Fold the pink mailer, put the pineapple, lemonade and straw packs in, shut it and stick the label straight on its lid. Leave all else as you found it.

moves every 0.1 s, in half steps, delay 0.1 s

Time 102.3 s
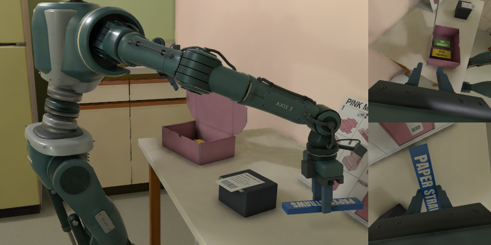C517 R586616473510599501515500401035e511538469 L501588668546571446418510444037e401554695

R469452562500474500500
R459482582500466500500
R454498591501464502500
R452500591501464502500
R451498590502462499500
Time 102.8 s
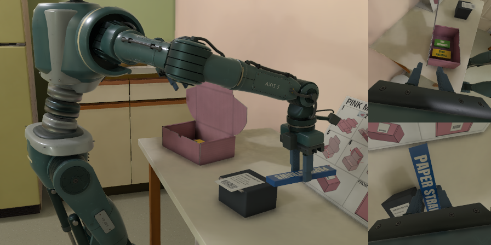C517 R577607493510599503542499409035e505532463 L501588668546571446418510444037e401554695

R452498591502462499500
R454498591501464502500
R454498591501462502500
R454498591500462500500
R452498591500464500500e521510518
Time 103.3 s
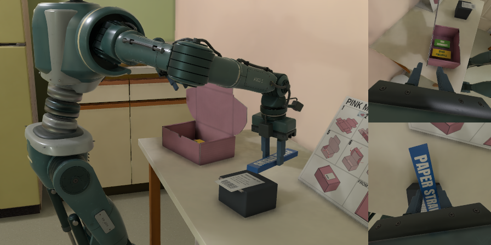C517 R564607518508599507571499429035e506533465 L501588668546571446418510444037e401554695

R452498591502462499500e529508528
R454496591502462499500
R453498589501464502500
R453498589501464502500
R454498591500462500500
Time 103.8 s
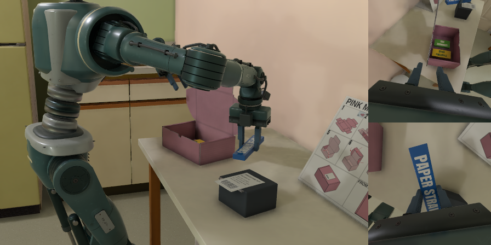C517 R552607542505599509591500458035e514536472 L501588668546571446418510444037e401554695

R452496591500462500500
R452498591500464500500
R454498591503464501500
R453498589503462501500
R453498589500462500500e533516580
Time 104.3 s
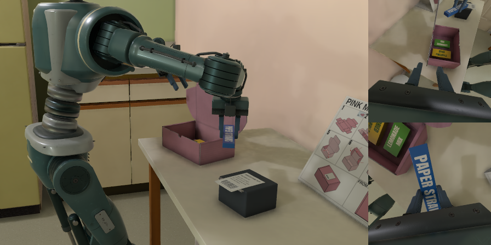C517 R539606567501599511600500492035e524543487 L501588668546571446418510444037e401554695

R451498590500462500500e530512585
R453496589500464500500e524512587
R452498587500464500500e519514589
R454498591502464499500e514512593
R451498590502462499500
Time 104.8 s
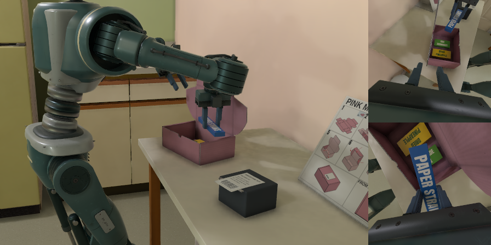C517 R527605592497599510596500527035e531547510 L501588668546571446418510444037e401554695

R453498589500462500500
R457506583500466500500
R463520575502470499500
R479550548503482501500
R494576519
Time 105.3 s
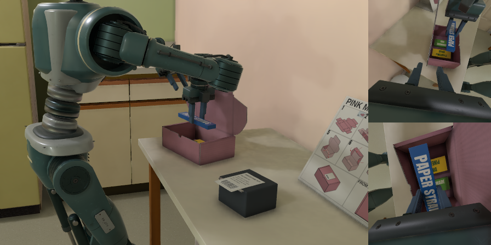C517 R516608615495599509583500556035e531550534 L501588668546571446418510444037e401554695

R503588503
R502586499e487532505
R500570500
R500548500
R500524500
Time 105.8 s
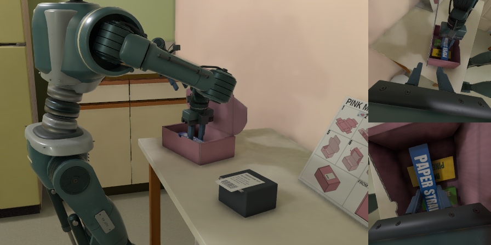C517 R516630616494599509583500556035e527559538 L501588668546571446418510444037e401554695

hold
R500500500
hold
R499500498499500498514
R500496500
R500490500
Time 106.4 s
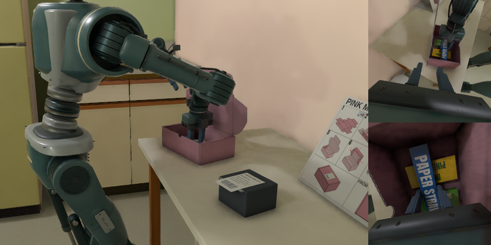C517 R516632615495599509583499556041e527561538 L501588668546571446418510444037e401554695

R500470500
R499448498
R497422497
R496404495500498500487
R500398489
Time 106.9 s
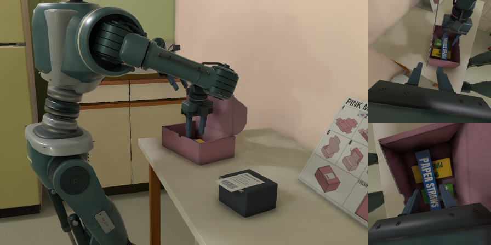C517 R515618615495599509583499556048e529556537 L501588668546571446418510444037e401554695

R509400482
R521404469501500502500e518450466
R531410457e517450452
R538414452503500501500e512458445
R538414452e508460446
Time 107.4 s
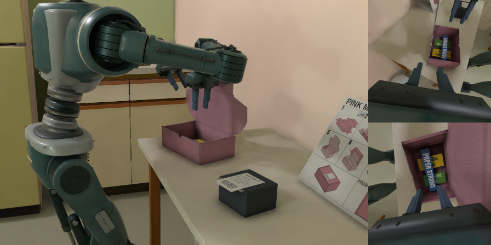C517 R520591607494599510582499557036e533544529 L501588668546571446418510444037e401554695

R541418454503500501500e505458449
R550424455503500501500e502466451
R569448461503500501500e499478460
R585478470504500501500
R594510484
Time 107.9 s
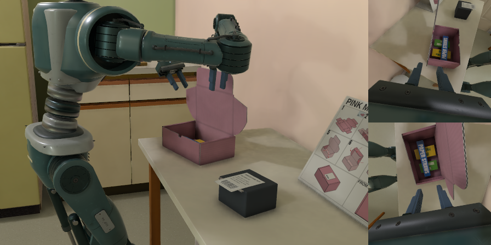C517 R535573595493599514582498557036e534534516 L501588668546571446418510444037e401554695

R595532492502500499500
R582538498502500499500
R563532499
R534518501502500499500
R513506500
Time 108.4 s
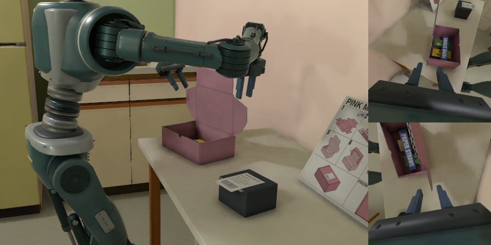C517 R556580593493598516582497557036e534537515 L501588668546571446418510444037e401554695

hold
R500500500
R498504501500502500490 L501502497500500500490
R499516504 L512512492497498503500
R498530507501502497500 L524524485494496506500
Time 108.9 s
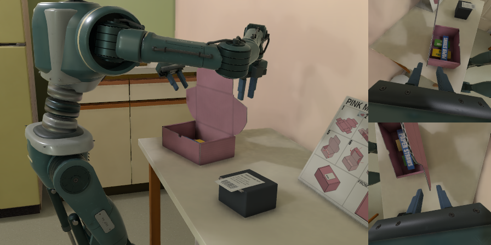C517 R556580593493598517583496556030e534537515 L502588667546571446418510444031e401554695

R496540508 L529532479494496506500
R498540505500502500474 L525534476495498504474
R496536508 L519530476
R496534506 L516526479
R499520504 L511516488
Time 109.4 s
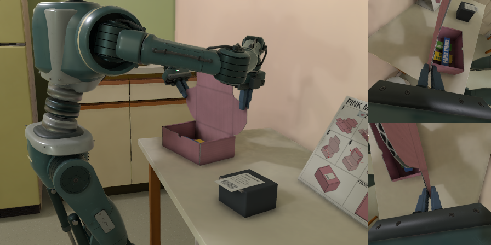C517 R556590595494598517583496555004e533541515 L508596661544570444419505442004e408558693

R498512501500502500500 L504510492500498500500
R496512499500510500500 L500510489500490500500
R491512499502520499500e499500485 L499510485499482498500
R488512496504528499500e498498477 L496512482501472497500
R485512495504534499500 L495512479499466498500
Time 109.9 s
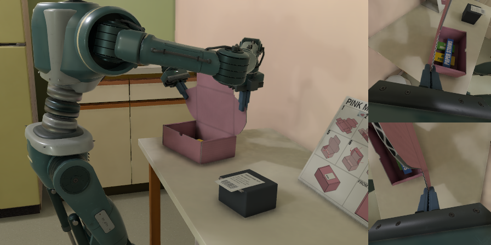C517 R555591594497598519589493546001e533542514 L508597661551570450426507433002e406559693

R483512495504536501500 L494512477499464498500
R483512495504538501500 L494512477499464498500
R483512495504538501500 L496512476499466498500
R484512497506538500500 L496514476497466499500
R485512499506538500500 L498514475497466499500
